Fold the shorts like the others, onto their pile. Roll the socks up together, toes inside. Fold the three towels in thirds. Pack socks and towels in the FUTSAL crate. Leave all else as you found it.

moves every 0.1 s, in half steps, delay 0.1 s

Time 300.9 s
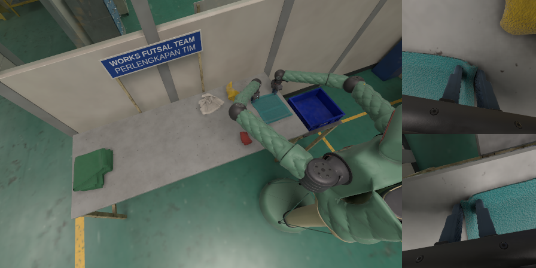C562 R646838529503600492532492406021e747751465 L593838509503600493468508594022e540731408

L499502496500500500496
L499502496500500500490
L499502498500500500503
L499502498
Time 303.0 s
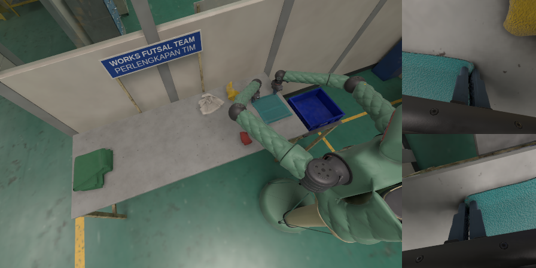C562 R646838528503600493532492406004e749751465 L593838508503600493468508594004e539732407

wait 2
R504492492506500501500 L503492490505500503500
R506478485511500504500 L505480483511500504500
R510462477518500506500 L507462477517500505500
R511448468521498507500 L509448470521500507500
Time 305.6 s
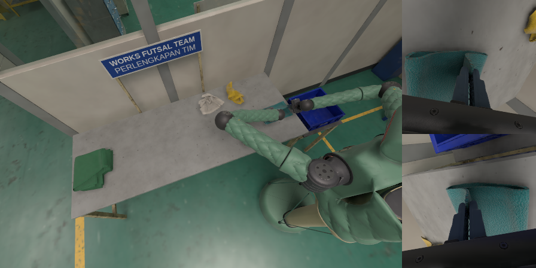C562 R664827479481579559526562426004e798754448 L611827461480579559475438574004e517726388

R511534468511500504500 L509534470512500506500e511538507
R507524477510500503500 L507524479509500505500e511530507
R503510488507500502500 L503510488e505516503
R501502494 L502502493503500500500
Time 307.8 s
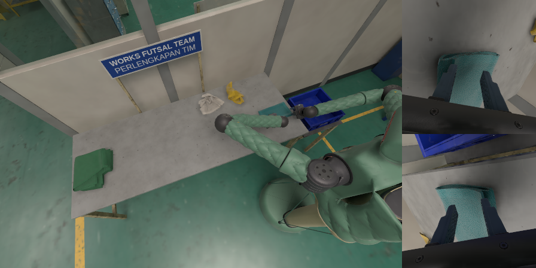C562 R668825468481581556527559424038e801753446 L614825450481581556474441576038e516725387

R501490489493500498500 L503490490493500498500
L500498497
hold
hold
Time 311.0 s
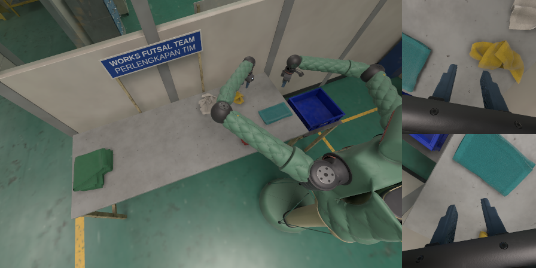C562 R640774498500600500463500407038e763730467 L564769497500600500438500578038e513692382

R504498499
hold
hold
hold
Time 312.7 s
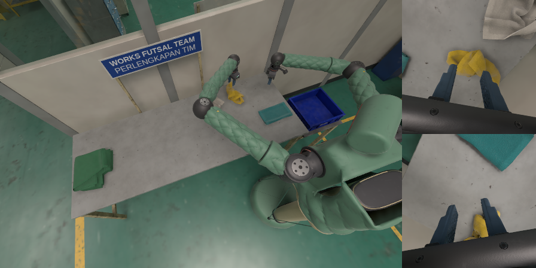C562 R611774508500600500464500407038e734730479 L535769507500600500437500578038e484692391

B522526501
B519523502
B516520502
B513516501
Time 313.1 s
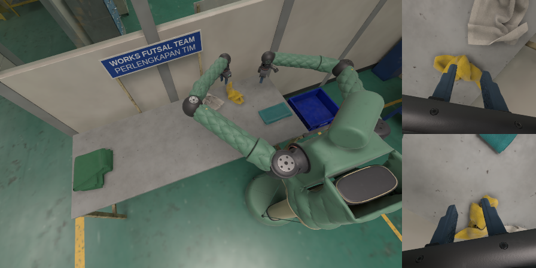C562 R598774513500600500464500407038e721730484 L522769511500600500437500578038e472692395

B510512500
B506507501
hold
hold
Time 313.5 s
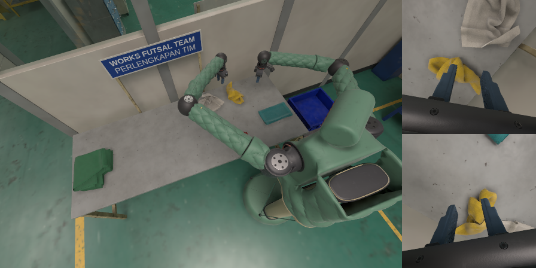C562 R593774514500600500464500407038e717730486 L517769512500600500437500578038e468692396

hold
hold
hold
hold
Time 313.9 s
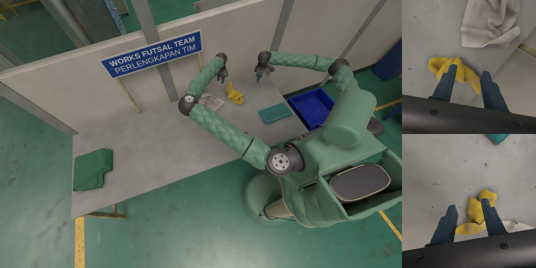C562 R594774514500600500464500407038e717730486 L518769512500600500437500578038e468692396

R502504499e488514502 L502504499e511518517
R503518498e488526502 L503516498e511530517
R503534498e488540502 L503532498e511546517
R502546499e488550502 L503546498e511556517
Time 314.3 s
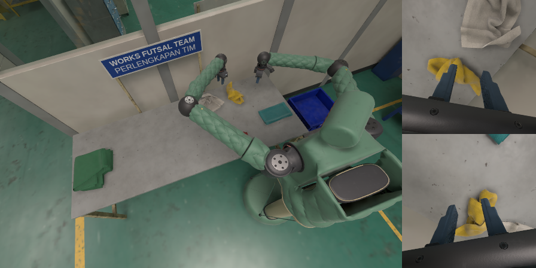C562 R594778514500600500464500407038e717734486 L518773512500600500437500578038e468696396

R502552499e488556502 L502552499e511562517
R502548499e488556502 L502548499e511560517
R502542499e488554502 L502542499e510558515
R502538496e488552502 L502540496e510556515
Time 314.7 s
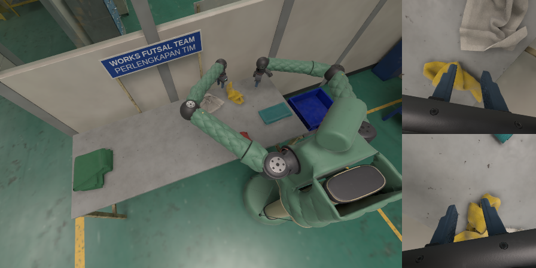C562 R594789515500600500464500407038e717744486 L518784512500600500437500578038e468707396

R502538496e488550502 L502538496e510554515
R502532499e488544502 L503530498e511550517
R502518499e487532503 L502518499e511538517
hold
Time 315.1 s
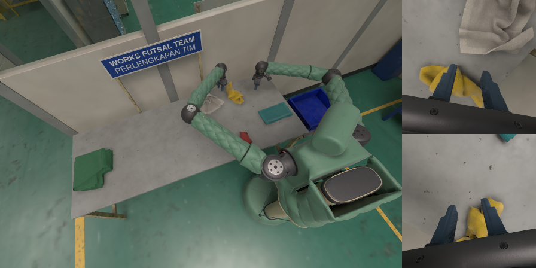C562 R594796514500600500464500407038e717752486 L518791512500600500437500578038e468715396

hold
hold
hold
hold
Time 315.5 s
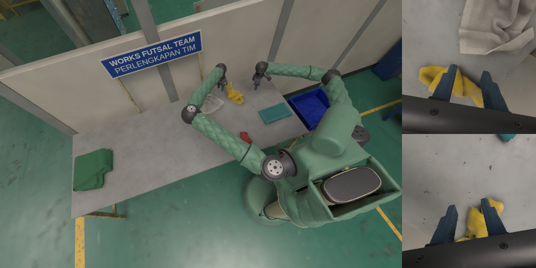C562 R594796514500600500464500407038e717752486 L518791512500600500437500578038e468715396

R499500508502492499514
R494500518502484499500
R490500529504476499500
R487502536506468498500
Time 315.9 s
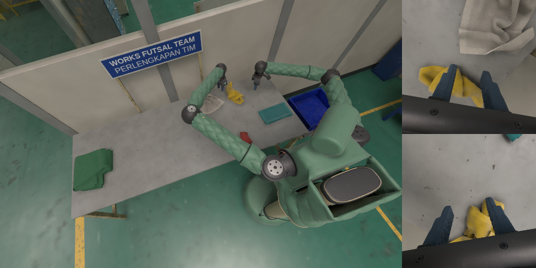C562 R592797518501600502474502403052e715751486 L518791512500600500437500578038e468715396

R486504540506464498500
R483506539506464498500
R480508539506464498500
R480508539506464498500 L503496498
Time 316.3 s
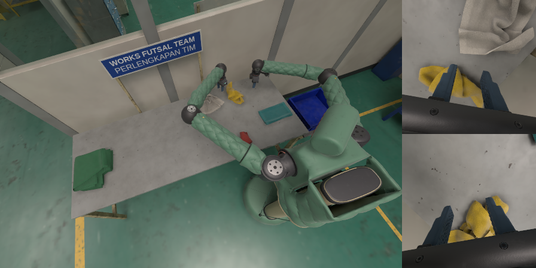C562 R589799527502600506501506400052e709750487 L518791512500600500437500578038e468715396

R480508539506466498500
R479508537506466498500
R479510537506464498500e460500504
R477510539506464498500e455496505
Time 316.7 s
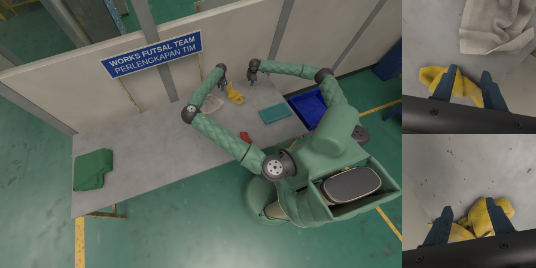C562 R584801535502600510527509404052e703749488 L518791512500600500437500578038e468715396

R476510537506464498500
R477512536506466498500
R476514537506464495500
R475514536507466492500
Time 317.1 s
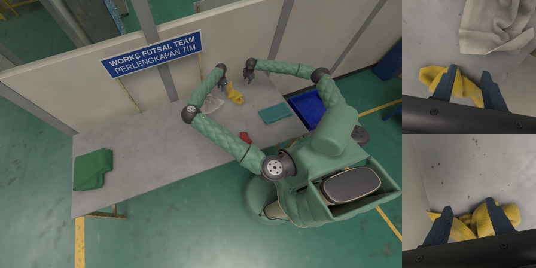C562 R578804544501599514551511415052e696749489 L518791512500600500437500578038e468715396

R469514535507466492500
R465516533507466492500
R463518530507466492500
R460520530505466491500
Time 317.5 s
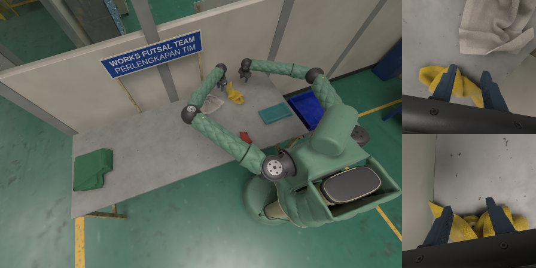C562 R571809551504598518571510431052e685748489 L518791512500600500437500578038e468715396

R458522531505464491500
R457524532507466492500e418508491
R457528532507466492500
R455530533507466492500
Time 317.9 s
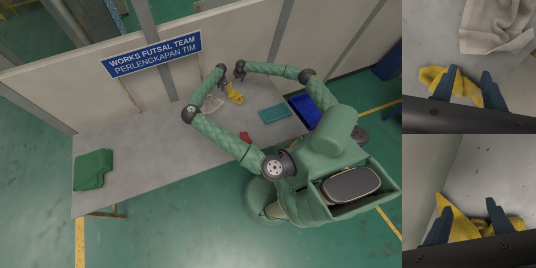C562 R561815559505597523587507451052e672749488 L518791512500600500437500578038e468715396

R452540536505466491500
R452548536503468490500
R460546530501472492500
R475534520502482493500
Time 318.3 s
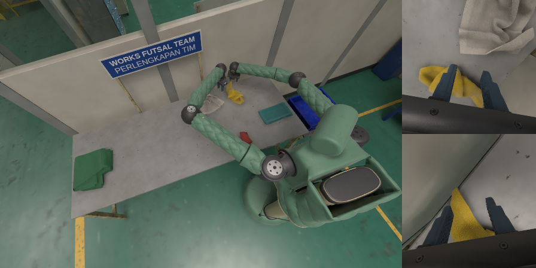C562 R551824566506597525596501473052e655753484 L518791512500600500437500578038e468715396

R489516509503490498500
R497502500
hold
hold
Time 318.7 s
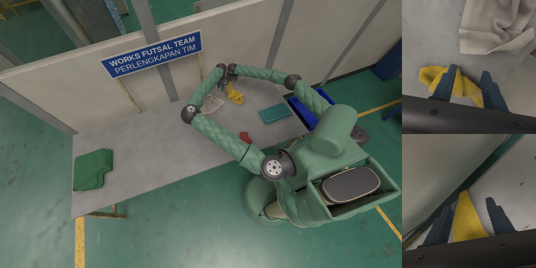C562 R549827568506596527597500478052e651754483 L518791512500600500437500578038e468715396

R497500500500504500500
R493506503500506500500
R490512503500508500500
R490516503501508502500
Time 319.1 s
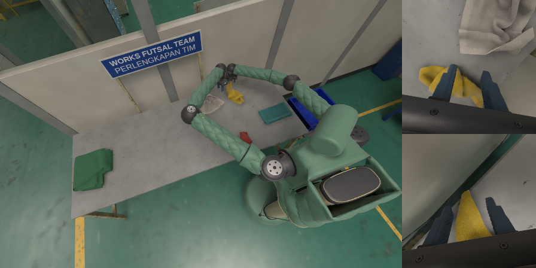C562 R547829569507596526597500474052e647755481 L517791512500600500437500578038e468715396

R493520503501510502500
R497522502500510500500
R499524498
R503522500
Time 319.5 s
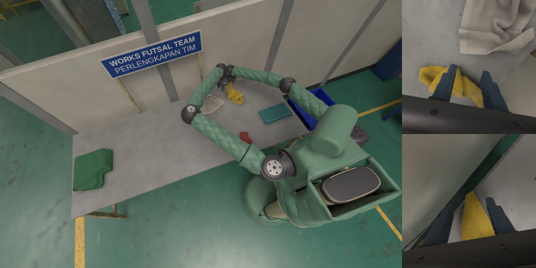C562 R546834570509596526595500468052e641758479 L518791512500600500437500578038e468715396

R503516500
R503510498
R505504496
hold
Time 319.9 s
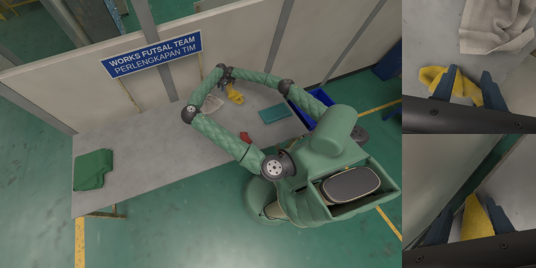C562 R546838570509596526595500468052e640760478 L518791512500600500437500578038e468715396

hold
hold
R502496496501500502460
R502496496501500502460
R503496498500500500460
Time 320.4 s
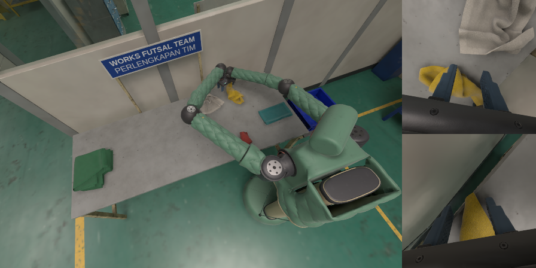C562 R545838570508596527595500468046e641760478 L518791512500600500437500578038e468715396

R503494498500500500460
R503494498500500500490
R505496496500500500494
hold
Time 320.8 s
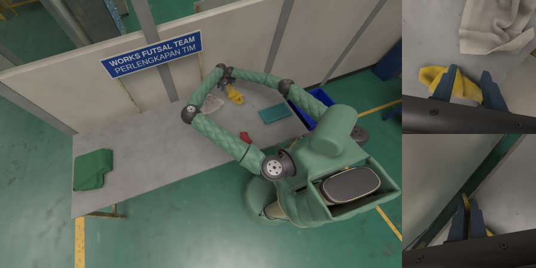C562 R545838570509596526595500469014e640760478 L518791512500600500437500578038e468715396

R505496496500500500493
hold
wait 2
R503496498500500500490
hold
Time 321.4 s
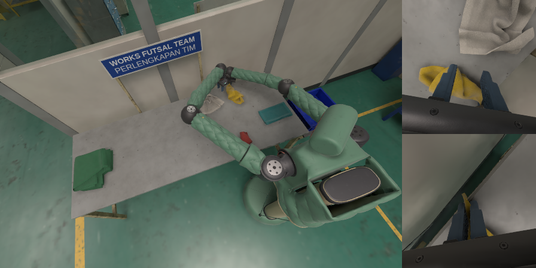C562 R546838570509596526595500469006e640760478 L518791512500600500437500578038e468715396

hold
hold
hold
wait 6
R503494495
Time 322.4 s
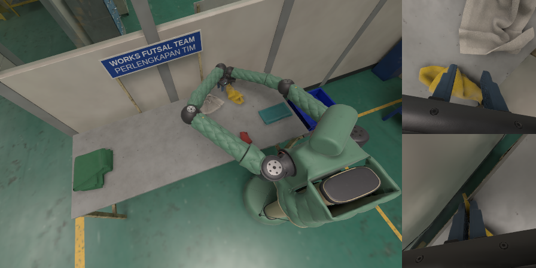C562 R545838570509596526595500469004e640760478 L518791512500600500437500578038e468715396

hold
hold
R503494498
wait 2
R505490496e459500481 L502490499e510504515
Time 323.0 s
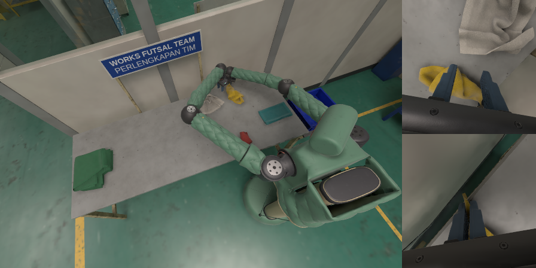C562 R545837570509596526595500469004e640760478 L518791512500600500437500578038e468715396

R505478496e459488481 L502478499e510494515
R503462498e458478480 L503464498e510482515
R502454496e458474480 L505456496e510476515
R502450496e459474481 L503450498e508474517
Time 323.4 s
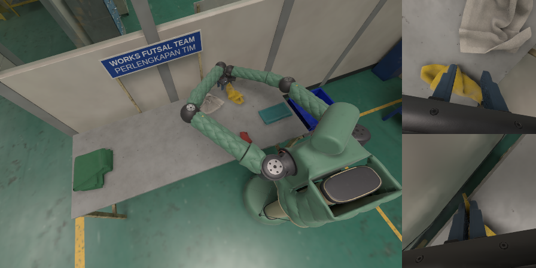C562 R545831570509596526595500469004e641753479 L518785512500600500437500578038e468709396

R503456498e458480480 L502458499e508478517
R503464498e457482478 L503464500e509482518
R503466498e457480478 L503466500e509482518
R503462498e458478480 L503462500e509480518
